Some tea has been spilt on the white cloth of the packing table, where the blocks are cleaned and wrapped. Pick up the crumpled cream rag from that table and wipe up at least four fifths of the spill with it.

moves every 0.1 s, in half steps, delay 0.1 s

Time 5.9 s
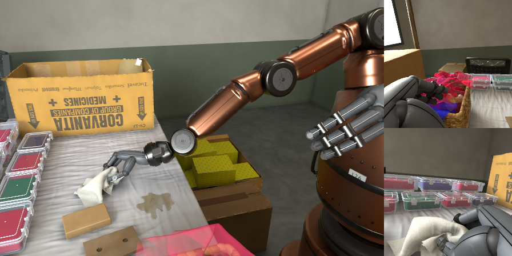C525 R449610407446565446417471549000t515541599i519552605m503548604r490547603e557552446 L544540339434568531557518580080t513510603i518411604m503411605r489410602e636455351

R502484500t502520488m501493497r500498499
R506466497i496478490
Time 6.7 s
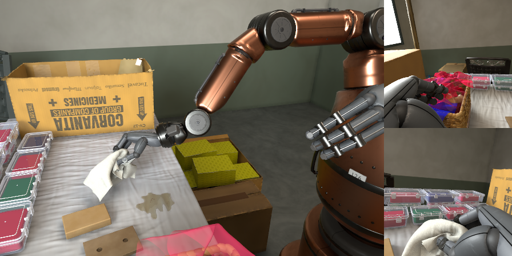C525 R460594402448565444415472545000t515542600i517553606m504546604r490544602e551522447 L544540339434568531557518580080t513510603i518411604m503411605r489410602e636455351

R557496478502492498500t503521487m500492496
R538496485
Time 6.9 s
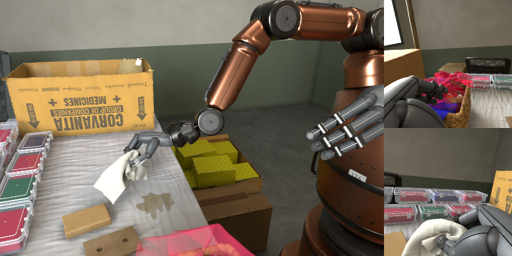C525 R465594400450566443414472543000t515542600i518553606m504547604r489544602e552515445 L545540339434568531557518580080t513510603i518411604m503411605r489410602e636455351

R519498493r500499500
R508500497500498500500t502522487
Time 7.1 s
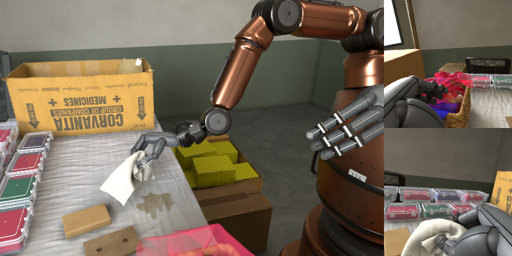C525 R470593398452566443413472541000t516542600i519553606m503545603r490543602e553513445 L544540339434568531557518580080t513510603i518411604m503411605r489410602e636455351

Rm501494497
hold
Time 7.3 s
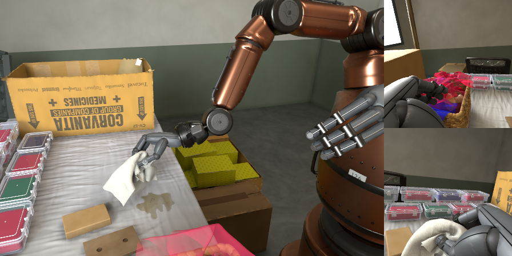C525 R471593398452566442413472540000t516542600i519553606m503544603r489543602e553512444 L544540339434568531557518580080t513510603i518411604m503411605r489410602e636455351

Rt502522486i497474488m501494497r500499500
Ri497473488
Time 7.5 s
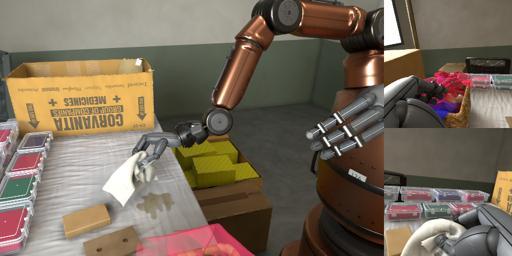C525 R471593398452566442413472540000t516542601i519553607m503544603r489543602e553512445 L544540339434568531557518580080t513510603i518411604m503411605r489410602e636455351

hold
hold
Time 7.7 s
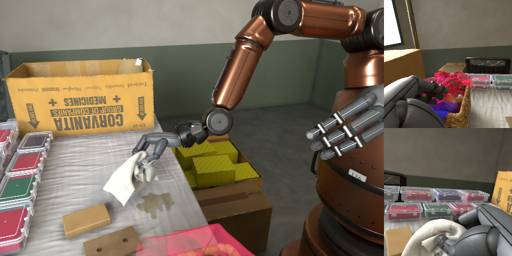C525 R471593398452566442413472540000t515542601i518553607m503544603r489542602e553512445 L544540339434568531557518580080t513510603i518411604m503411605r489410602e636455351

hold
Rm501493497
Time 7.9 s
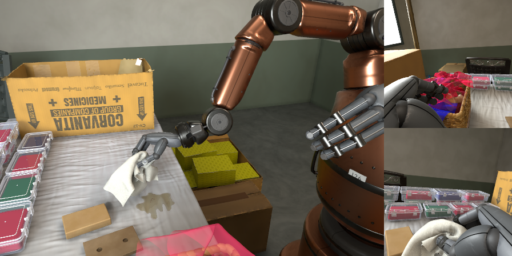C525 R471593398452566442413472540000t515542601i518553607m503544603r489542602e553512445 L544540339434568531557518580080t513510603i518411604m503411605r489410602e636455351

hold
hold
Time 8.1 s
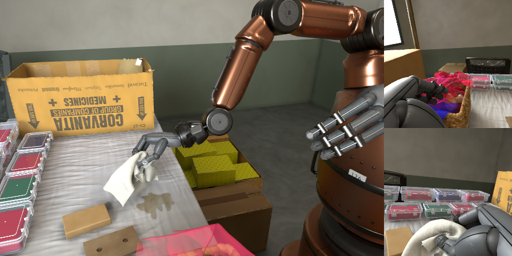C525 R471593398452566442413472540000t515542601i518553607m503544604r489542602e553512445 L544540339434568531557518580080t513510603i518411604m503411605r489410602e636455351

hold
hold
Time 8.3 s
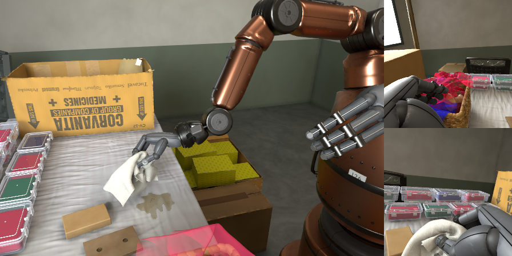C525 R471593398452566442413472540000t515542601i518553607m503544604r489542602e553512445 L544540339434568531557518580080t513510603i518411604m503411605r489410602e636455351

R502518488500498500500
R506538473500494500500
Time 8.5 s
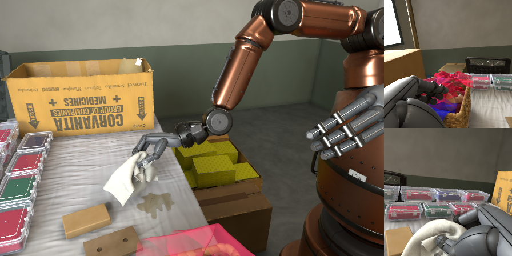C525 R471594398452566442413472540000t515542601i518553607m503544604r489542602e553512445 L544540339434568531557518580080t513510603i518411604m503411605r489410602e636455351

R510556462500492500500
R511562460500492500500
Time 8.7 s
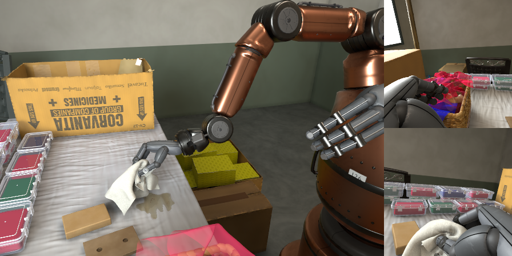C525 R472599394454566441412472538000t515542601i518553607m503544604r489542602e553516443 L544540339434568531557518580080t513510603i518411604m503411605r489410602e636455351

R519560466500494500500
R528550475500496500500
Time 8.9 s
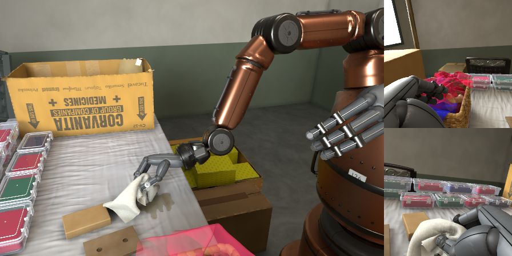C525 R473606390456566440411472535000t515542601i518553607m503544604r489542602e553523441 L544540339434568531557518580080t513510603i518411604m503411605r489410602e636455351

R541528477502494500500
R553510477502492500500
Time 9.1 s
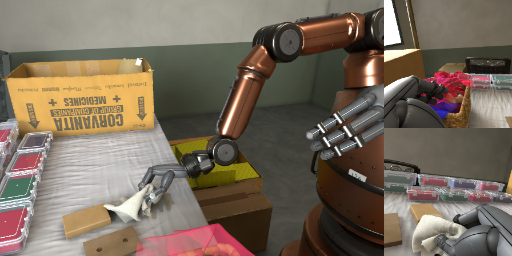C525 R477611387456567439410472534000t515542601i518553607m503544604r489542602e554528439 L544540339434568531557518580080t513510603i518411604m503411605r489410602e636455351

R561504490502494498500r500499500
R562502508
